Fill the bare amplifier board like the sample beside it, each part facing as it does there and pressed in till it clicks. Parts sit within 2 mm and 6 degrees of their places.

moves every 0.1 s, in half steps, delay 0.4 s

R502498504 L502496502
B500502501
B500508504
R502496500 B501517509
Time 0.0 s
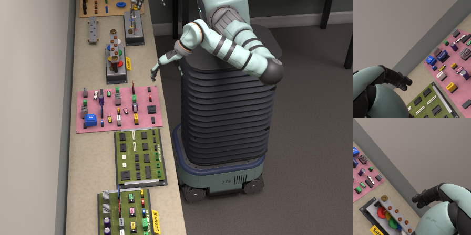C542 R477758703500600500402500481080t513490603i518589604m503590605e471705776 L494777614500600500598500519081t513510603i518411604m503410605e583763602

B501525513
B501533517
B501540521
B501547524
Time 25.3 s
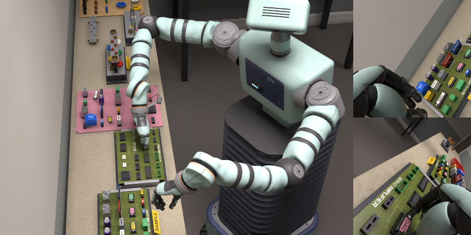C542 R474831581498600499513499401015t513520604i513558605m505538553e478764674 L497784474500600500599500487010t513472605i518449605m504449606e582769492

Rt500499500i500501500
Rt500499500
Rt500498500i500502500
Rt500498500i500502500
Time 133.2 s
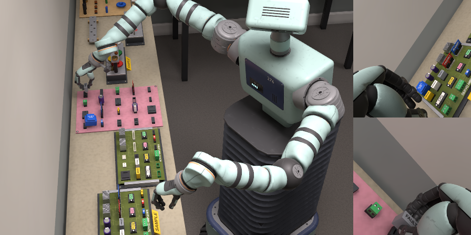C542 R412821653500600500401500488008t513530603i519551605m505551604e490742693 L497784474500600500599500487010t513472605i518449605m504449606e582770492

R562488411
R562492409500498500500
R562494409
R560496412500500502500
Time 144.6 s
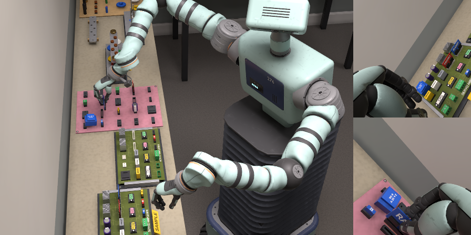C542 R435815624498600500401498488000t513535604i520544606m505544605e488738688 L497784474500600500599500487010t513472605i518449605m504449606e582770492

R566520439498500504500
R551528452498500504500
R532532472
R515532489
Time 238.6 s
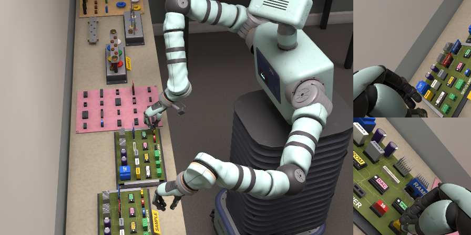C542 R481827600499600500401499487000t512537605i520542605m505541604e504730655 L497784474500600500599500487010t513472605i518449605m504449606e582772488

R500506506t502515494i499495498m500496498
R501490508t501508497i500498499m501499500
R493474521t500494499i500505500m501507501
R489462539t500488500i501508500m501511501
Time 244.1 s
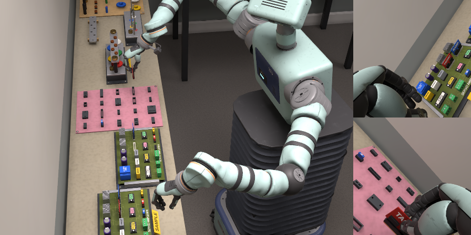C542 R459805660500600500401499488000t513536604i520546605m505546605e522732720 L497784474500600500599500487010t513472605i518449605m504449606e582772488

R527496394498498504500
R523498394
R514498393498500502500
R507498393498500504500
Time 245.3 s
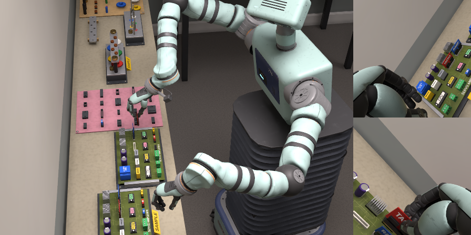C542 R467805589494600499401494488000t513536604i520545605m505546605e502730660 L497784474500600500599500487010t513472605i518449605m504449606e582772488

R500532504
hold
R502500504
hold
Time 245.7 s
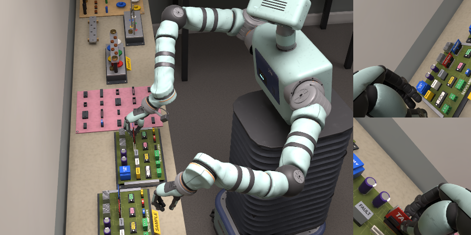C542 R465817580492600499401492487000t513536604i520545605m505546605e501740650 L497784474500600500599500487010t513472605i518449605m504449606e582772488

R500496504
hold
hold
R500496506
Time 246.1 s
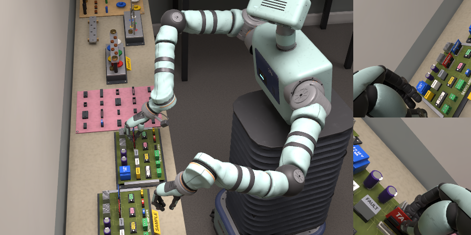C542 R465822580492600499401492487000t513536604i520545605m505546605e501743649 L497784474500600500599500487010t513472605i518449605m504449606e582772488

hold
R500496504
hold
hold
R502502502500500504500
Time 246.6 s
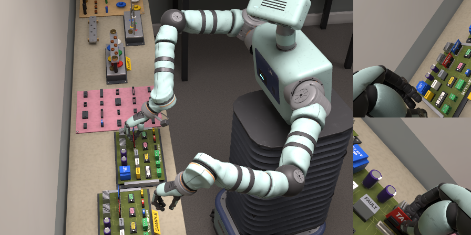C542 R464822581492600499401492487000t513536604i520545605m505546605e501743649 L497784474500600500599500487010t513472605i518449605m504449606e582772488

R504506504500500506500
R504508504
R502506502
R502504502
R502504504
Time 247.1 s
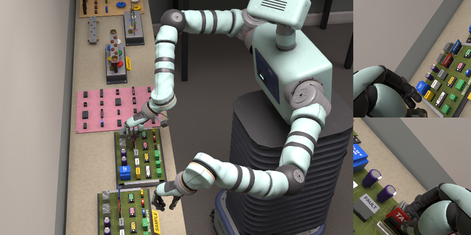C542 R464823581490600499401490487000t513536604i520545605m505546605e501743649 L497784474500600500599500487010t513472605i518449605m504449606e582772488

hold
hold
Rt501515493i498492497m500492496
R500502502t503526486i496487494m499486492
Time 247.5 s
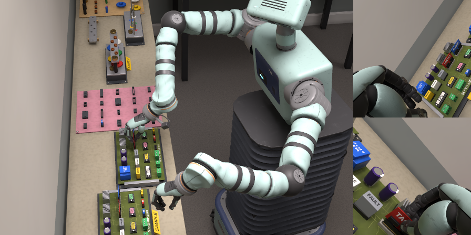C542 R465824581489599499401489487000t513536604i520545605m505546605e501744649 L497784474500600500599500487010t513472605i518449605m504449606e582772488

R502504502t504531481i496483492m499483490
R502506504t505531480i497483491
R502510504i499482491
R500512504t505530481
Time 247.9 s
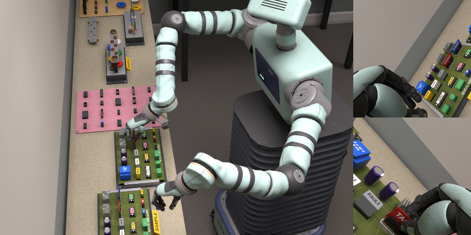C542 R465824581489599499401489487000t513537603i520545605m505546605e501744649 L497784474500600500599500487010t513472605i518449605m504449606e582772488

R500516504m499483489
R500518504
R500518504
R502516504
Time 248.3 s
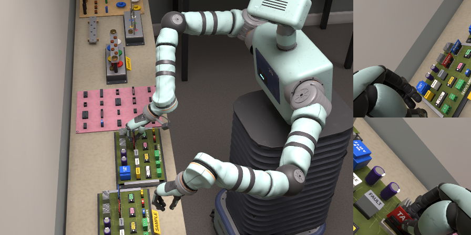C542 R465825581489599499401489487000t513538603i519545605m504545604e501745648 L497784474500600500599500487010t513472605i518449605m504449606e582772488

Rt505531480i496483492m498484491
R500516504
hold
hold
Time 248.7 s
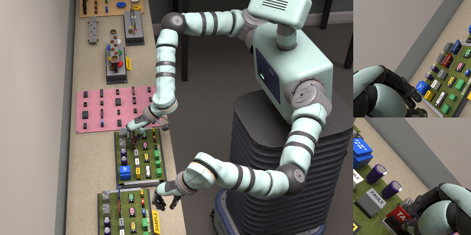C542 R465826581489599499401489487000t513538603i519545605m505545604e500746648 L497784474500600500599500487010t513472605i518449605m504449606e582772488

R500506504
R500498504t503524486i496488494m498488493
R500498502t501509496i498496498m499495498
Rt499500500i500501500m499500500
R502498504t500499500m500501500
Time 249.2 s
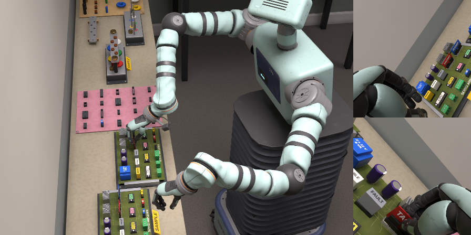C542 R465826581489599499401489487000t513538603i521545605m506545604e500746648 L497784474500600500599500487010t513472605i518449605m504449606e582772488

Rt500499500i501502500m500502500
Rt500499500i500502500m500502500
Rt500498500i500503500m499502500
Rt500499499i500502500
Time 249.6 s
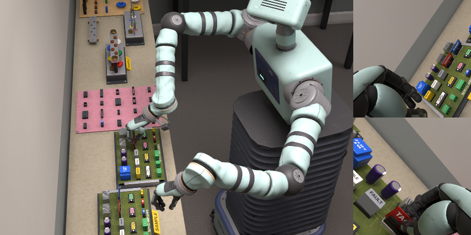C542 R465826581489599499401489487000t513536604i521546605m506546605e501745648 L497784474500600500599500487010t513472605i518449605m504449606e582772488

R500492502t500498499
R498472504t500493500i500504500m500504500
R493454511t500492501i499504500m500505500
R470458534500500498500
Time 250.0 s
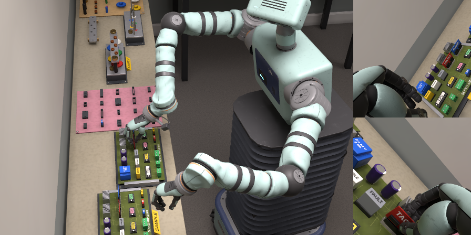C542 R465826581489599499401489487002t513534604i521549605m506549605e501745648 L497784474500600500599500487010t513472605i518449605m504449606e582772488

R446474556500500494500
R433486567500500494500
R431492569500500494500
R433496569500500494500
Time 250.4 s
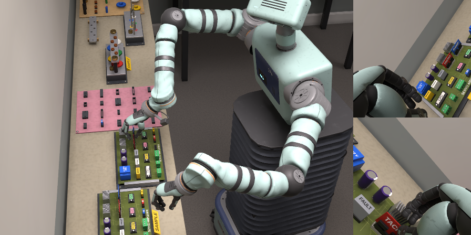C542 R463820582489599499401489487012t513528604i521553605m506553605e501742650 L497784474500600500599500487010t513472605i518449605m504449606e582772488

R433500569502500494500t499499500
R435508567502500496500
R440514562500500496500
R452522552500502496500
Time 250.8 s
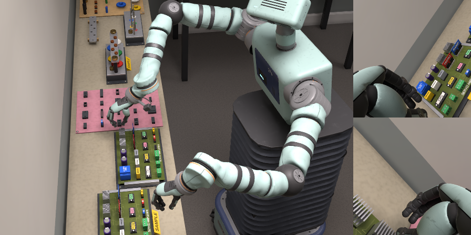C542 R448817597495600499401494487015t513526604i520554605m506554605e499741662 L497784474500600500599500487010t513472605i518449605m504449606e582772488

R465530539
R480532523500500498500
R493526511
R498514504
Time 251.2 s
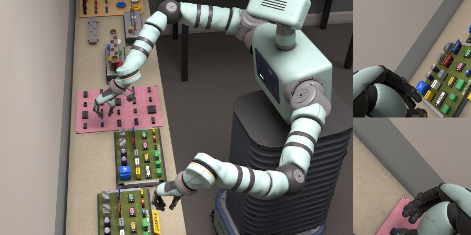C542 R434820610499600500401499487016t512525604i520554605m506554605e497745671 L497784474500600500599500487010t513472605i518449605m504449606e582772488

hold
hold
hold
hold
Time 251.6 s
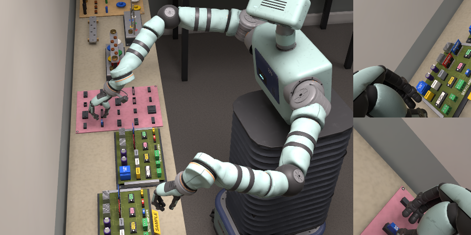C542 R430826614501600500401501487016t512525604i520554605m506554605e497751671 L497784474500600500599500487010t513472605i518449605m504449606e582772488

hold
R504498502
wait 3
R502508502
R502516502
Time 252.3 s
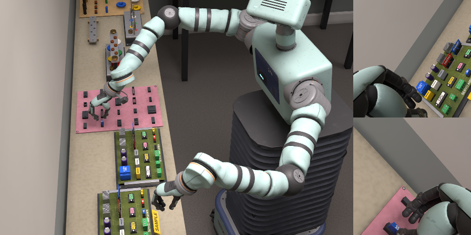C542 R430827614500600500401500487016t512525604i520554605m506554605e497752671 L497784474500600500599500487010t513472605i518449605m504449606e582772488

R502518502
R502518502
R504514502
R504506502
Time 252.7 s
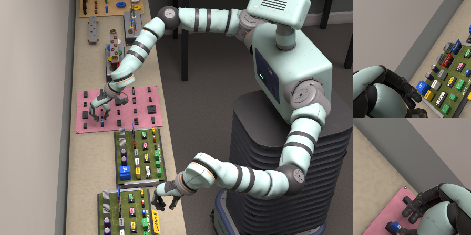C542 R430829614500600500401500487016t512525604i520554605m506554605e496752671 L497784474500600500599500487010t513472605i518449605m504449606e582772488

R502500504
hold
hold
hold
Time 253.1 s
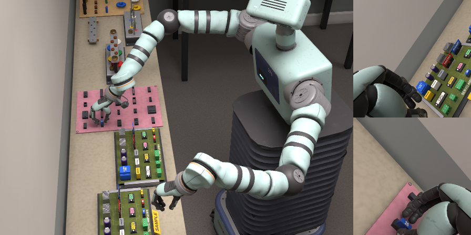C542 R430833614500600500401500488016t512525604i520554605m506554605e496755670 L497784474500600500599500487010t513472605i518449605m504449606e582772488

hold
hold
hold
R502496500
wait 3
Rt500503500i500496500m500496500
hold
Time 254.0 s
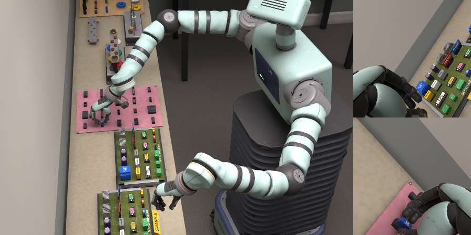C542 R430833614500600500401500487016t512525604i520554605m506554605e496755670 L497784474500600500599500487010t513472605i518449605m504449606e582772488

Rt500503500i500495500m500495500
Rt500503500i500495500m500495500
Rt500503500i500495500m500495500
Rt500503500i500495500m500495500
Rt500503501i500495500m500495500
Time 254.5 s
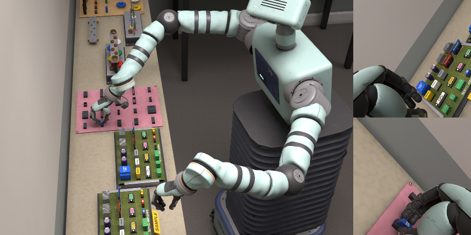C542 R430833614500600500401500487011t513527604i520550605m506551605e496755670 L497784474500600500599500487010t513472605i518449605m504449606e582772488

Rt500501499i499499499m500499499
Rt501507497i498497498m499497498
Rt502513495i498495497m499495497
Rt502514495i498494497m499494497
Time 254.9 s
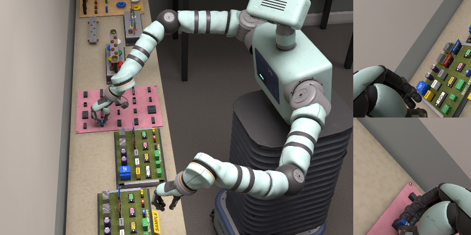C542 R430833614500600500401500487004t513529604i521546606m506546605e496755670 L497784474500600500599500487010t513472605i518449605m504449606e582772488

Ri499493498
Rt501512496
hold
Ri498493497
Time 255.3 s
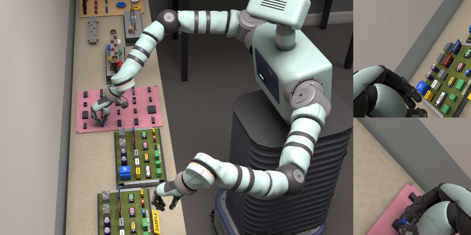C542 R430833614500600500401500487001t513531604i520545605m505545605e496755670 L497784474500600500599500487010t513472605i518449605m504449606e582772488

R504490502
R504478502
R510458499
R520438493500500502500
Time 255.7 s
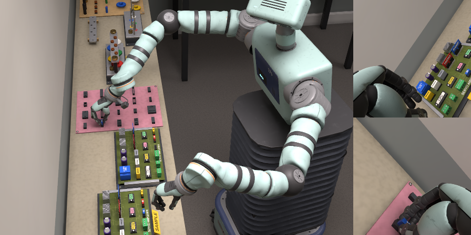C542 R430833614500600500401500487000t513532604i521544605m505545605e496755670 L497784474500600500599500487010t513472605i518449605m504449606e582772488

R539432479
R560438466500500502500
R575452457500500502500
R585470450500500502500
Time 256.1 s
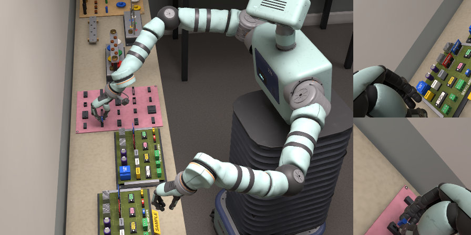C542 R431828614500600500401500487000t512532604i520544605m505545605e496752671 L497784474500600500599500487010t513472605i518449605m504449606e582772488

R589482448500500502500
R589490448500500504500
R589498448498500504500
R589504448498500502500
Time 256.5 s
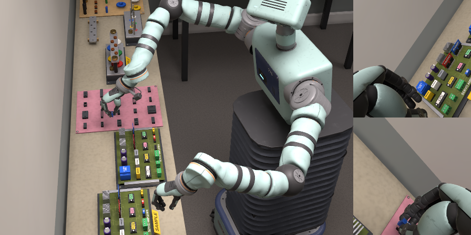C542 R445815605497600500401497487000t512532604i520544605m505545605e498741671 L497784474500600500599500487010t513472605i518449605m504449606e582772488

R587510448500500502500
R583518452500500502500
R573526459500500502500
R556536468498500502500
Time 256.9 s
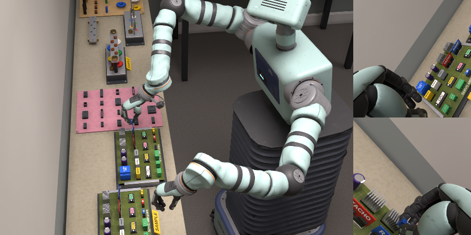C542 R464814593494600499401494487000t512532604i520544605m505545605e500735663 L497784474500600500599500487010t513472605i518449605m504449606e582772488

R537540479
R518536493
R506524500
R502510502
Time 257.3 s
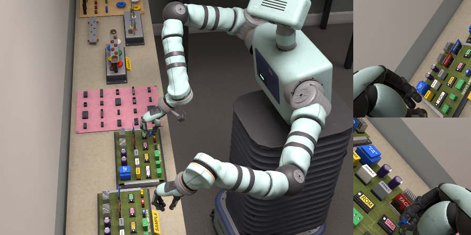C542 R479818583492600499401492488000t512532604i520544605m505545605e503736650 L497784474500600500599500487010t513472605i518449605m504449606e582772488

hold
hold
hold
R500502502500502500500
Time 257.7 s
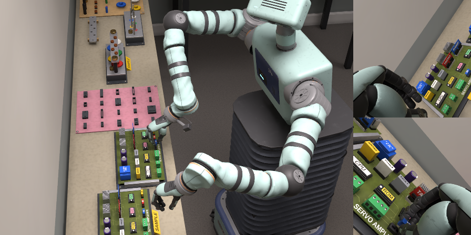C542 R484827580492600499401492488000t512532604i520544605m505545605e503741644 L497784474500600500599500487010t513472605i518449605m504449606e582772488

R498506502500506500500
R498504502
R500502502
R502504502
R502506504
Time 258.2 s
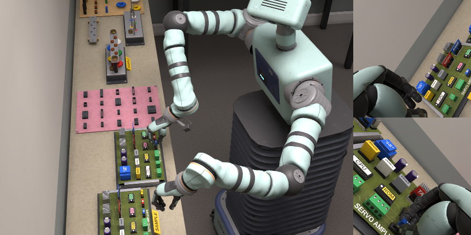C542 R484827580492600499401492488000t512532604i520544605m505545605e503741644 L497784474500600500599500487010t513472605i518449605m504449606e582772488

R502504504
hold
hold
R500504502t501515494i498493497m499492496
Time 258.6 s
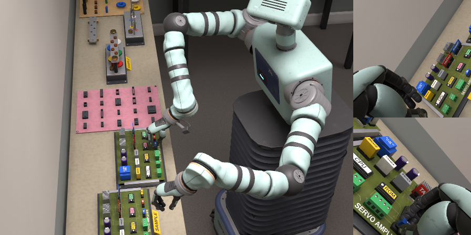C542 R483829580492600499401492490000t512532604i520544605m505545605e503743643 L497784474500600500599500487010t513472605i518449605m504449606e582772488

R500508504i498492497
R500510506492500499500
R499512508484500497500
R499514508488498497500
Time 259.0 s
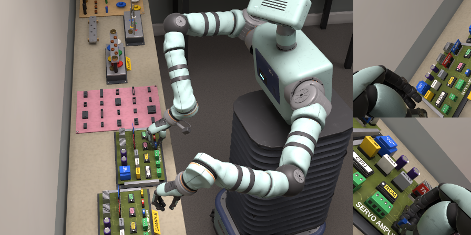C542 R483829580492600499401492490000t512532604i520544605m505545605e503743643 L497784474500600500599500487010t513472605i518449605m504449606e582772488

hold
R500510502508502499500
R502510500518502501500
R502510498522502502500
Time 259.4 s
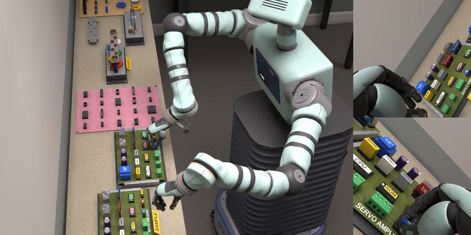C542 R483830580492599493401492491000t512532603i520544605m504544605e501744646 L497784474500600500599500487010t513472605i518449605m504449606e582772488

R502510498522502502500
hold
R500508504502500500500
R501506508492500499500
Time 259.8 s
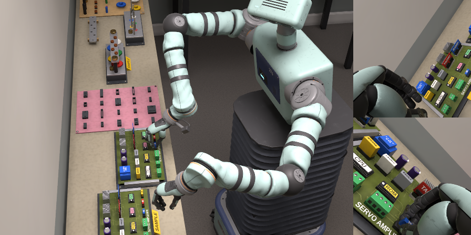C542 R483830580493600497401492490000t512532603i520544605m504545605e502744644 L497784474500600500599500487010t513472605i518449605m504449606e582772488

R501506508486498499500
R501502508490498499500
R500498506
R500498504
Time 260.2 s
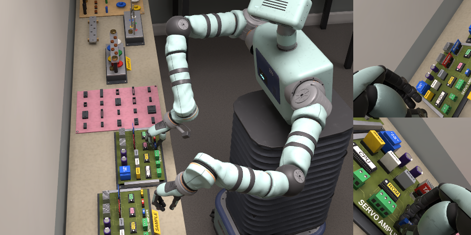C542 R483830579491599506401492490000t512532603i520544605m504545605e504743639 L497784474500600500599500487010t513472605i518449605m504449606e582772488

hold
R502498504
Ri497491496
Rt501511496i498493497m500494497
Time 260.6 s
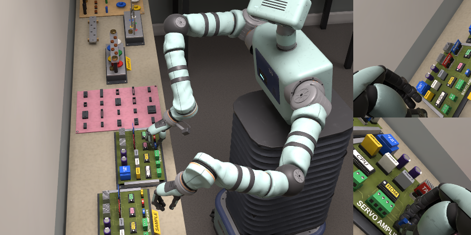C542 R483830580492600499401492490000t512532603i520544605m504545605e503743642 L497784474500600500599500487010t513472605i518449605m504449606e582772488

Rt500504499i500498499m500498499
R500498504t500499500i501500500m500501500
Rt500499500i500501500m500501500
Rt500498500i500502500m500502500
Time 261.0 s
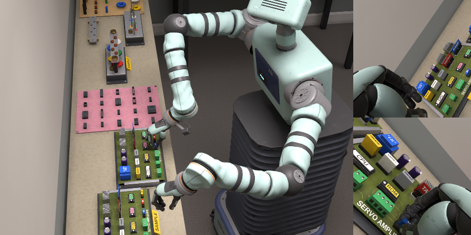C542 R483830580492600499401492490000t512532603i519544605m504545605e503743642 L497784474500600500599500487010t513472605i518449605m504449606e582772488

Rt500498500i500503500m500502500
Rt500495500i500506500m500505500
Rt500495500i500506500m500505500
Rt501497501m501504500
Rt501500501
R502494502m501501500
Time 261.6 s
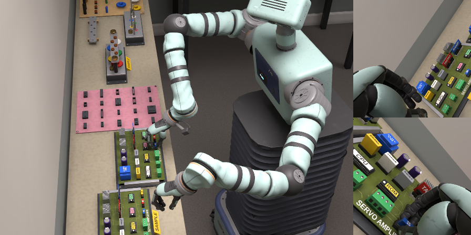C542 R483830580492600499401492490005t512529604i520547605m504547605e503743643 L497784474500600500599500487010t513472605i518449605m504449606e582772488

R504478502m500501500
R504464504500500498500
R504474504499498492500
R502490502501494486500t500499500
